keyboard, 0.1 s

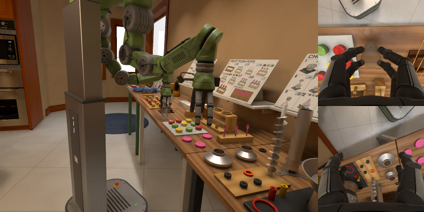R 153 177 609, 0 100 0, 6 0 100, 126, tips 18 -74 147, 18 74 147, -18 74 147, -18 -74 147. L 61 324 1255, 1 100 0, -25 0 97, 31, tips 19 24 146, 18 -24 146, -18 -23 146, -18 23 146. Base. Camera 415, 1 24 97, 100 -5 0

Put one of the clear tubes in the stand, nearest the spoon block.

L> a8 r13 s1 x15 thumb -1 -2 -1 index 0 2 -1 middle 0 3 -1 ring 0 -2 -1
